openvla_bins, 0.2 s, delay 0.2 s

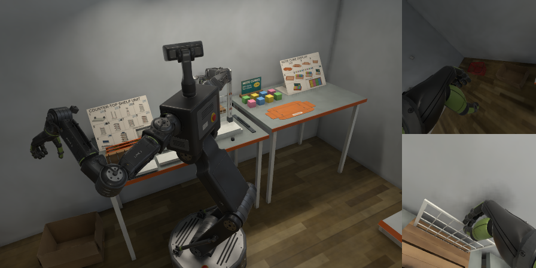R 13 -363 2192, 1 75 66, -41 -60 69, 0, tips 15 38 124, 24 53 125, 6 53 125, -10 40 59, -21 40 53. L -596 80 1087, -2 83 55, 98 13 -17, 56, tips 15 -11 124, 21 -82 125, 4 -83 125, -13 -82 122, -27 -85 109. Base. Camera 1798, -7 -84 -53

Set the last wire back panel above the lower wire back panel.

127 114 119 128 128 128 0 128 128 128 128 128 128 128 128 128 128 128 128 128 128 128 128 128 128 128 128 128 151 128 128 128 128 128 128 128 128 128 128 128 128 128 128 128 128 128 128
